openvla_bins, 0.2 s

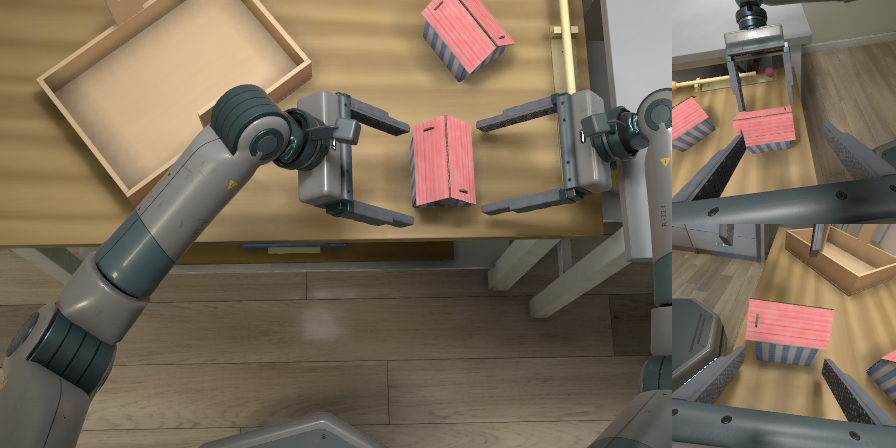R 217 -81 1291, -77 18 61, -2 -97 26, 113. L 82 -64 1182, 68 17 72, 3 97 -25, 113. Camera 1893, 1 -25 -97

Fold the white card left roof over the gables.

138 122 105 128 128 128 225 123 124 110 128 128 128 226
